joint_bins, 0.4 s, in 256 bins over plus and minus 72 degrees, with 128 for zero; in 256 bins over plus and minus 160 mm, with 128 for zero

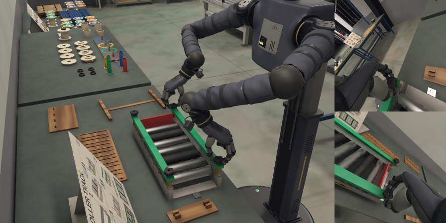R joints 51 49 -80 125 21 -82 83, 460 -165 116, 0 0 -100, 100 -9 0, 28, tips 15 25 124, 24 68 125, 6 67 125, -10 43 56, -22 42 51. L joints 84 35 -111 87 96 -101 -166, 460 260 115, 0 0 -100, 78 -62 0, 28, tips 15 -24 124, 24 -68 125, 6 -67 125, -10 -43 56, -22 -42 50. Torso joints 827. Base. Camera 942 1092 830, -29 -82 -49, -94 35 -2

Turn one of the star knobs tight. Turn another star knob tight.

130 134 126 128 133 146 110 96 127 121 128 129 133 128 128 134 128 128 128 128 128 128 128 126 129 132 122 136 128 140 98 127 137 129 129 121 129 128 122 128 128 128 128 128 128 128 128 128 128 128
